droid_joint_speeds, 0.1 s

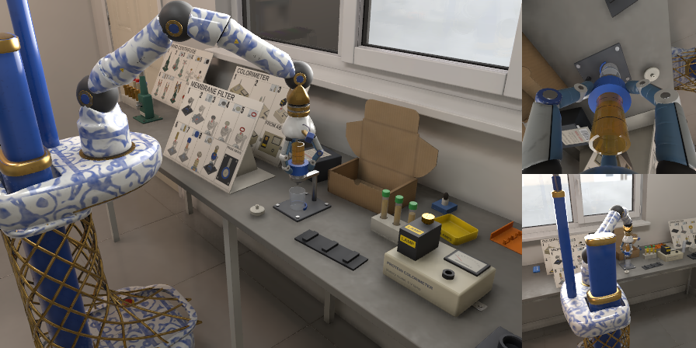R joints 58 48 19 76 -16 58 -163, 447 -407 143, 0 0 -100, -60 80 0, 52, tips 0 -33 146, 30 18 146, -30 18 146. Torso joints 536. Base. Camera -352 -1303 689, 54 72 -43, 79 -61 -3

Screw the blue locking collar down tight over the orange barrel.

[-0.21, -0.03, -0.31, -0.01, 0.22, -0.02, 1.15, 0.74, 0.000, 0.000, 0.000, 0.000, 0.000, 0.000, 0.000, 0.000, 0.000, 0.000, 0.000, 0.000, 0.00]
